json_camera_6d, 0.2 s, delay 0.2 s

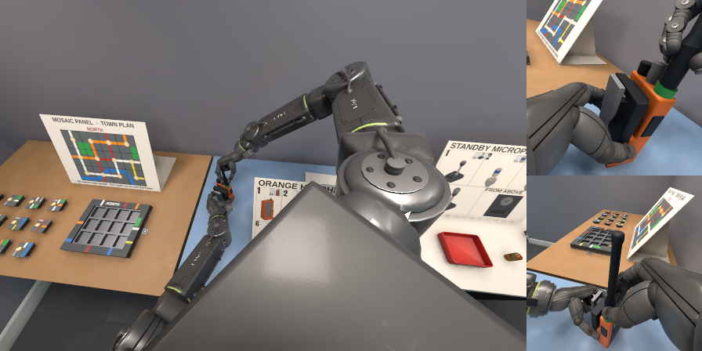R -136 16 681, -11 92 38, -98 -17 11, 9, tips 11 28 104, 20 48 105, 6 51 105, -8 35 47, -18 35 43. L -161 85 768, 35 -33 88, 91 36 -23, 51, tips 14 -8 104, 21 -72 105, 6 -72 106, -9 -36 47, -18 -35 42. Base. Head -45 57. Camera 738, 0 -54 -84
{"right": {"position": [-0.136, 0.016, 0.681], "rotation": [-0.167, 0.364, -0.916, -0.979, -0.169, 0.111], "gripper": 0.009, "thumb": [0.011, 0.028, 0.104], "index": [0.020, 0.048, 0.105], "middle": [0.006, 0.051, 0.105], "ring": [-0.008, 0.035, 0.047], "little": [-0.018, 0.035, 0.043]}, "left": {"position": [-0.161, 0.085, 0.768], "rotation": [0.238, -0.873, -0.425, 0.906, 0.358, -0.226], "gripper": 0.051, "thumb": [0.014, -0.008, 0.104], "index": [0.021, -0.072, 0.105], "middle": [0.006, -0.072, 0.106], "ring": [-0.009, -0.036, 0.047], "little": [-0.018, -0.035, 0.042]}, "base": [0.000, 0.000, 0.000], "head": [-0.791, 0.995]}

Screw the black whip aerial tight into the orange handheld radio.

{"right": {"position": [-0.135, 0.017, 0.681], "rotation": [-0.504, 0.233, -0.832, -0.790, -0.513, 0.336], "gripper": 0.000, "thumb": [0.016, 0.045, 0.099], "index": [0.019, 0.040, 0.102], "middle": [0.004, 0.040, 0.100], "ring": [-0.008, 0.035, 0.047], "little": [-0.018, 0.035, 0.042]}, "left": {"position": [-0.160, 0.087, 0.771], "rotation": [0.237, -0.875, -0.422, 0.906, 0.356, -0.228], "gripper": 0.037, "thumb": [0.014, -0.045, 0.094], "index": [0.019, -0.052, 0.103], "middle": [0.005, -0.055, 0.102], "ring": [-0.009, -0.036, 0.046], "little": [-0.018, -0.035, 0.042]}, "base": [0.000, 0.000, 0.000], "head": [-0.788, 0.994]}
